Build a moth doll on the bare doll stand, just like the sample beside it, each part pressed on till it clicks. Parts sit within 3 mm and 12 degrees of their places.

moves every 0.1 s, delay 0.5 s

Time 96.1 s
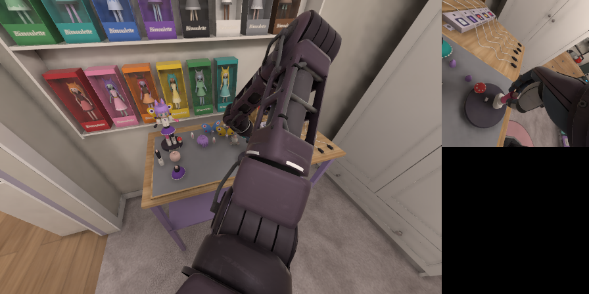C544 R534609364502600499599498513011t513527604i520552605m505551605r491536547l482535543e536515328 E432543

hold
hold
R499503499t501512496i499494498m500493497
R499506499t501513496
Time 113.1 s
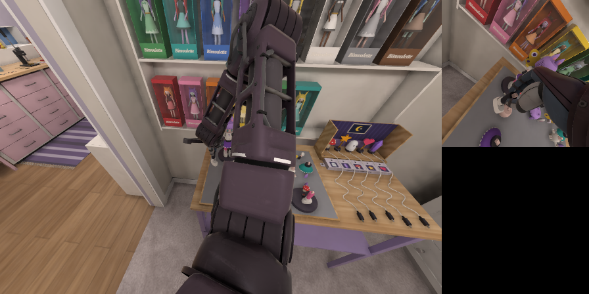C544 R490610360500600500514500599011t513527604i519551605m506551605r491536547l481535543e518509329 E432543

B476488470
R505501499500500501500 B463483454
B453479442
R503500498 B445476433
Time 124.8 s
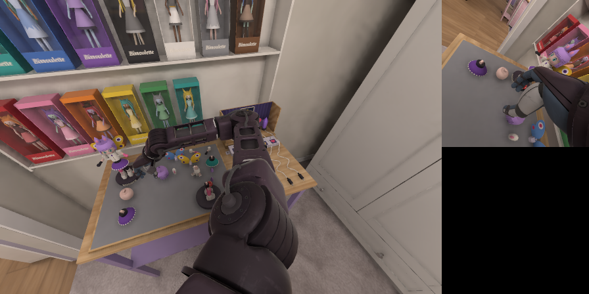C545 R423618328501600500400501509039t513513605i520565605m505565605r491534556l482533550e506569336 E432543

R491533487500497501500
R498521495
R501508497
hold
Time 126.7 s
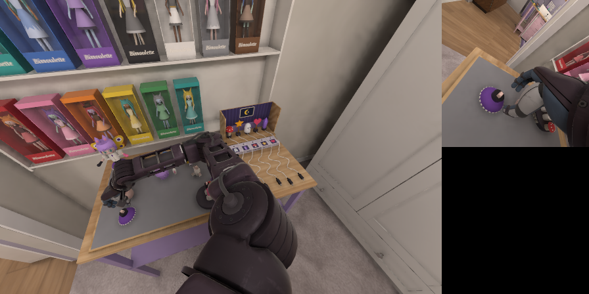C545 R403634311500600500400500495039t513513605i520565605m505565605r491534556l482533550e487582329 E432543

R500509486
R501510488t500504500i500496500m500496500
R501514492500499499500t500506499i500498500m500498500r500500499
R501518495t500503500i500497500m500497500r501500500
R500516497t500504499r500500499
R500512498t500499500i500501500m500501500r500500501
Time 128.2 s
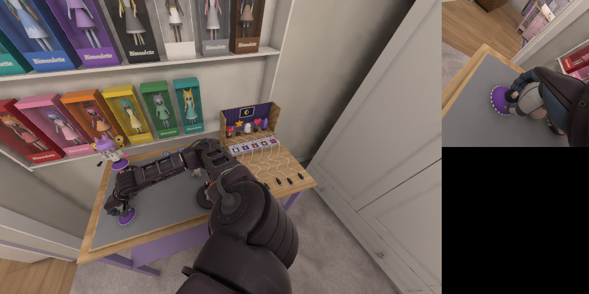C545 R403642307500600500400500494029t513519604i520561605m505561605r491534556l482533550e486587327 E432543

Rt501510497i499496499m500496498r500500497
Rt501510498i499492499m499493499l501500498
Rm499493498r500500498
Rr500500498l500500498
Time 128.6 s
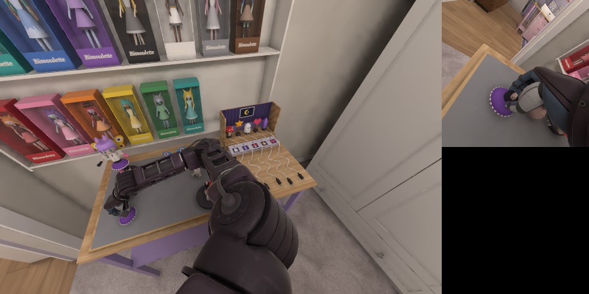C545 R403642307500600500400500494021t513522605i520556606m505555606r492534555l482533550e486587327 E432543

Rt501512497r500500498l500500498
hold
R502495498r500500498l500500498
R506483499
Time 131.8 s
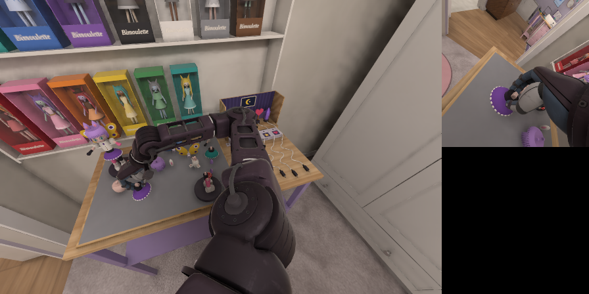C545 R428607315500600501401500484019t512524604i520556605m505555605r491535547l482535543e511564337 E432543

R499484497
R499474496
R499471496
R499474496
R499481497
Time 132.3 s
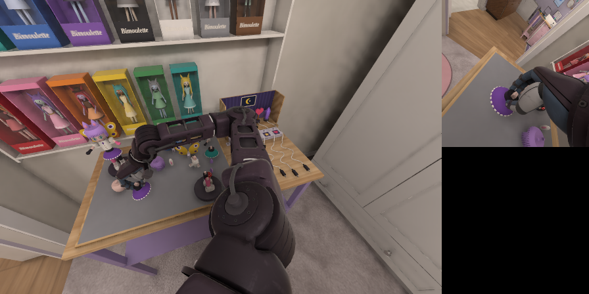C545 R428607315500600501401500484019t513524604i520556605m505555605r491536547l482535543e511564337 E432543

R499490497
hold
hold
hold
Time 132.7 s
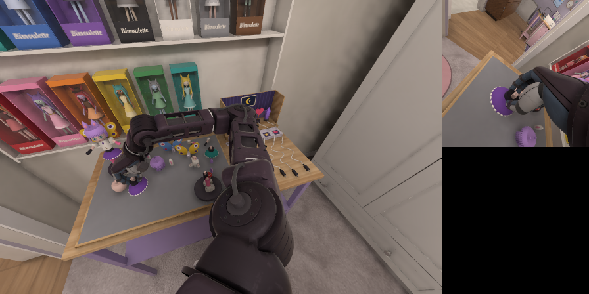C545 R428596315500600501401500484019t513524604i520556605m505555605r491536547l482535543e510561337 E432543

hold
hold
R498502496
Rt500511497
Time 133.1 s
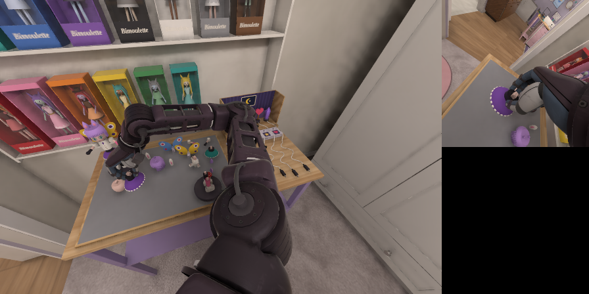C545 R428592315500600501401500484019t513524604i520556605m505555605r491536547l482535543e509561337 E432543

hold
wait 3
R499502497e520490499
Re520486499
R499502496e521481499
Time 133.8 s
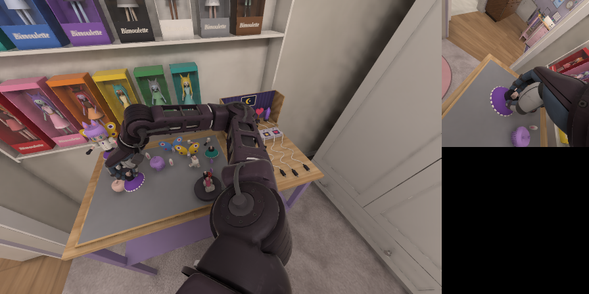C545 R428593315500600501401500484019t513524604i520556605m505555605r491536547l482535543e509561337 E432543

Re521481499
Re520479499
Re519479499
Re519479499
Re518480499
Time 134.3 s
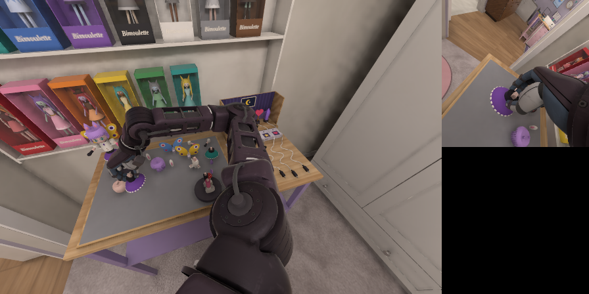C545 R428596315500600501401500484019t513524604i520556605m505555605r491536547l482535543e509561337 E432543

R500502496e517481499
Re517484499
R500501496
hold
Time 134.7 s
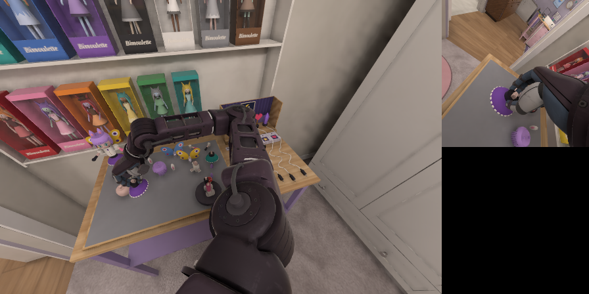C545 R428604315500600501401500484019t513524604i520556605m505555605r491536547l482535543e510563337 E432543

hold
hold
hold
R499500496
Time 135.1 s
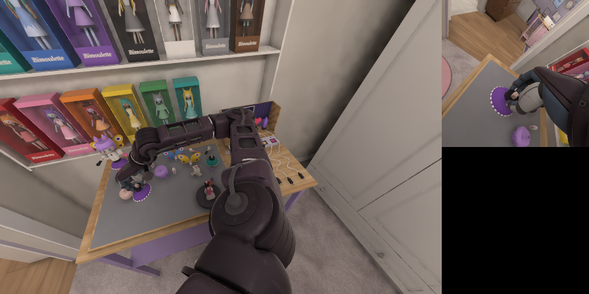C545 R428610314500600501401500484019t513524604i520556605m505555605r491536547l482535543e510565336 E432543

R499499496
hold
hold
hold
R500501496
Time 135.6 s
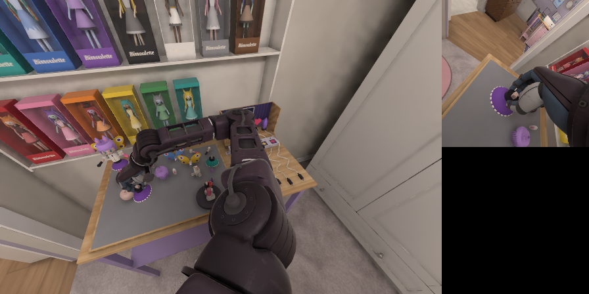C545 R428610314500600501401500484019t513524604i520556605m505555605r491536547l482535543e510566336 E432543

hold
Re516497500
R499501496e516501501
Re516506501
Re516509500
Re516510500
Re516511500
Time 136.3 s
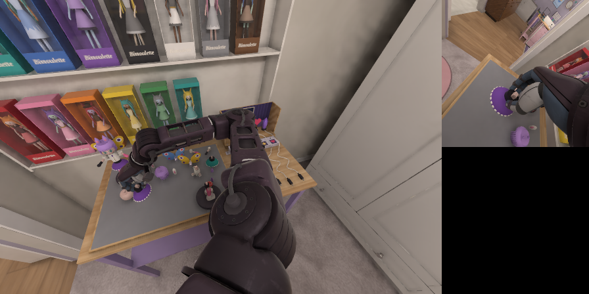C545 R428609314500600501401500484019t513524604i520556605m505555605r491536547l482535543e510566336 E432543

Re516511500
Re516509500
Re516506500
hold
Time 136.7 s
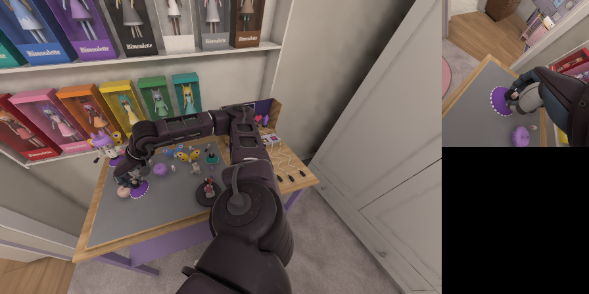C545 R428602315500600501401500484019t513524604i520556605m505555605r491536547l482535543e510564337 E432543

Re518500500
hold
hold
hold
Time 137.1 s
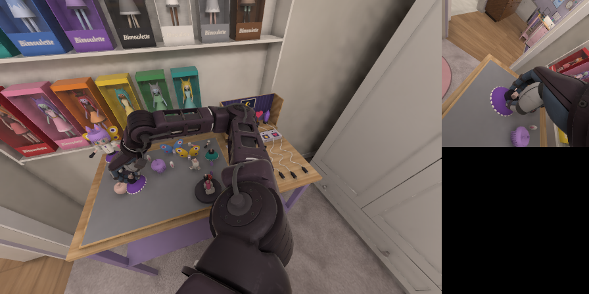C545 R428595315500600501401500484019t513524604i520556605m505555605r491536547l482535543e509562337 E432543

R499502497
hold
R500502495498500500500
R502501490493501499500
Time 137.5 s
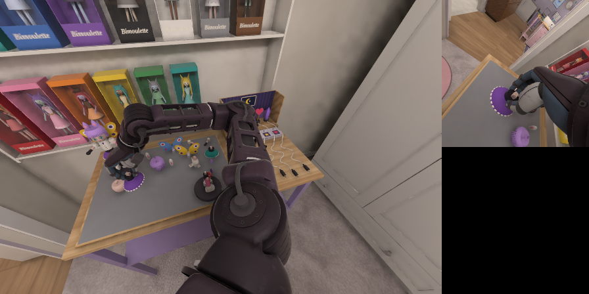C545 R428592315500600501401500484019t513524604i520556605m505555605r491536547l482535543e509560337 E432543

R504499484487503498500
R505497478479505497500
R506494473473506496500
R507489471468508495500
R506483470465510494500
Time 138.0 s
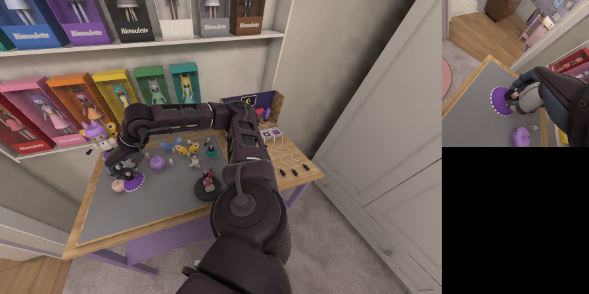C545 R428592314500600497401500484019t513524604i520556605m505555605r491536547l482535543e510560337 E432543

R505479473463512494500
R503476477463513493500
R500472482463514493500
R498470486463515492500
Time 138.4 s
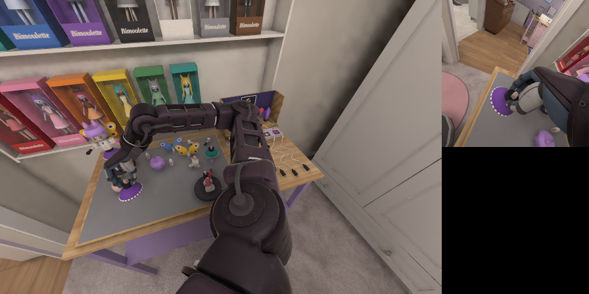C545 R431589304503593464400500493019t513524604i520556605m505555605r491536547l482535543e513559337 E432543

R496468492463516491500
R494468498463516491500
R492468504463517490500
R490468510462518490500
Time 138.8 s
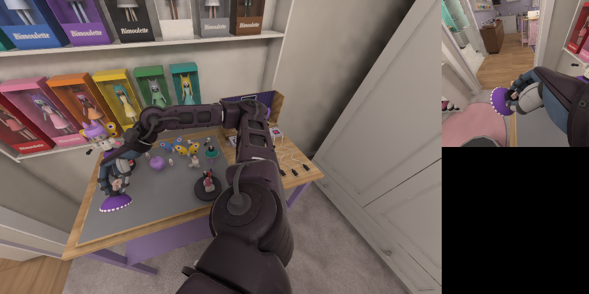C545 R433578295499564423401509509019t512524604i520556605m505555605r491536547l482535543e519558337 E432543

R489470515463518489500
R489472520463518489500
R489475525463518489500
R489478530462519489500
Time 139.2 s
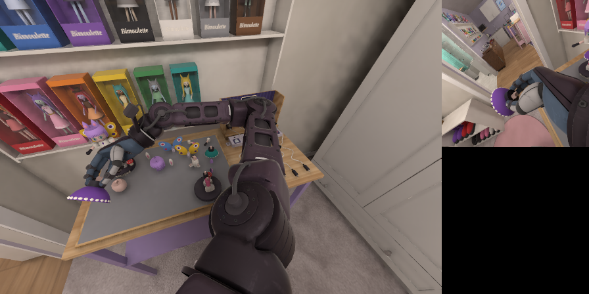C545 R431563294483518403406527521019t512524604i520556605m505555605r491536547l482535543e524556336 E432543

R490482535462519489500
R492486538462519489500
R495491541463519489500
R499496542463519489500
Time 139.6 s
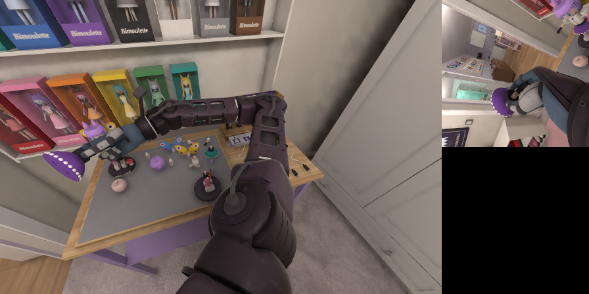C545 R428550303459473413417551523019t512524604i520556605m505555605r491536547l482535543e530552334 E432543

R501501543462519489500
R503506543461519490500i499492497m500494497
R505512541461519490500
R508517538462519490500
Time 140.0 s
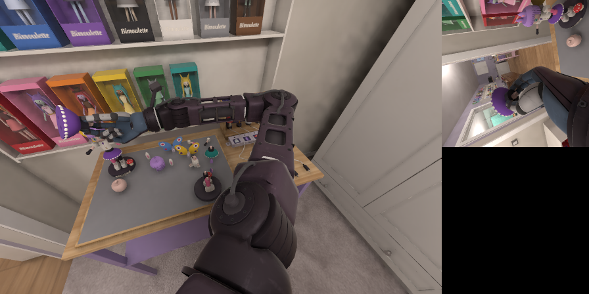C545 R426544320435444449431571511019t512524604i520556605m505555605r491536547l482535543e535549332 E432543

R513523535462520489500
R516527531462520490500i499494499
R519531525462521490500
R521534520462521490500
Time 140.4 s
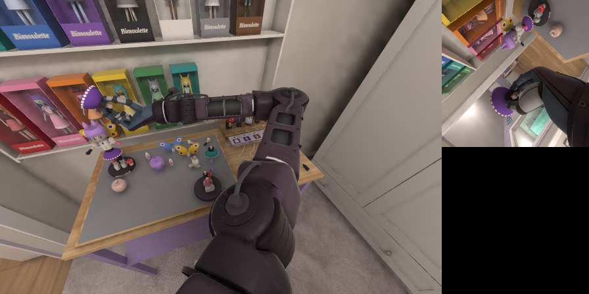C545 R427546340419441499442581488019t512524604i520555605m505555605r491536547l482535543e540547330 E432543

R523537513462520490500
R523538507462520490500
R524538499462519490500e505471491
R525537495462520490500e504475492
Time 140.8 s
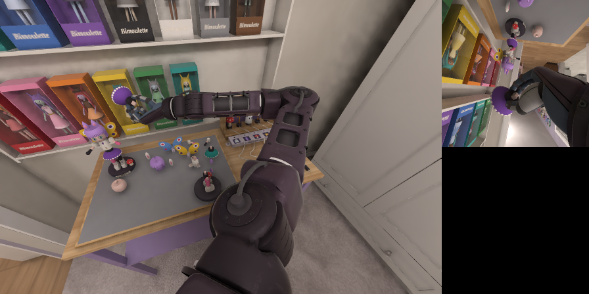C545 R434555356418465546446575462019t512524604i519556605m505555604r491536547l482535543e544545327 E432543

R527534491462521490500e505480492
R528532486461521490500e504486493
R529529481462521490500e505489493
R528525478464520491500e505495494
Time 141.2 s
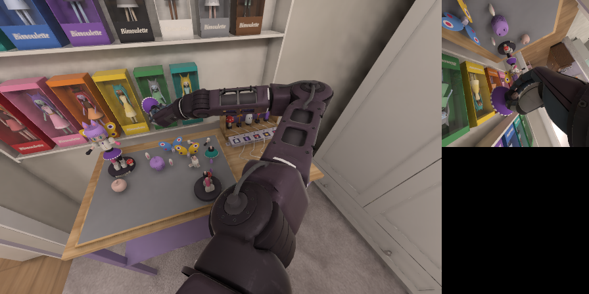C545 R445569364434507575441557443019t512524604i519556605m505555604r491536547l482535543e548539324 E432543

R526521475466519491500e506501496
R524516475468517492500e507506497
R520510475472515492500e507509499
R516507475475513493500e506511500
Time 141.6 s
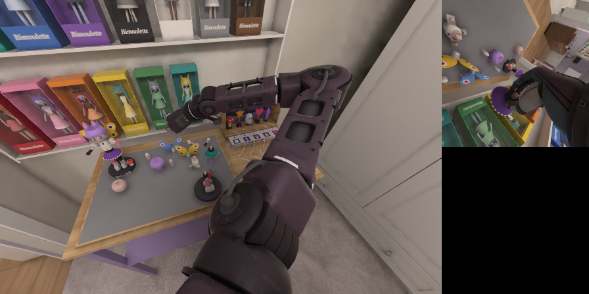C545 R459582362458552575431535437019t512524604i519556605m505555604r491536547l482535543e550530319 E432543

R513503477478511494500e505512501
R511502480481509495500e505511501
R508500483484507496500i499493498m501495499e504510502
R506499485486506497500
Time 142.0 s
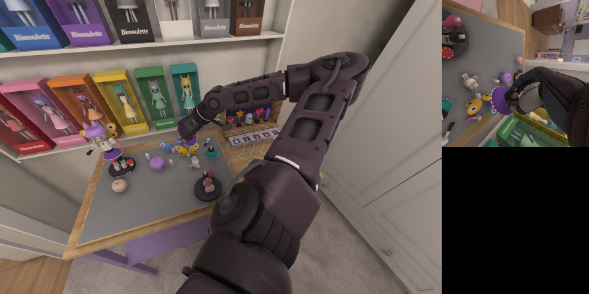C545 R471590353481584551419517443019t512524604i519556605m505555604r491536547l482535543e552526316 E432543

R504499487489506497500
R504500488490505497500
R503501489491504497500
R502502490493503498500
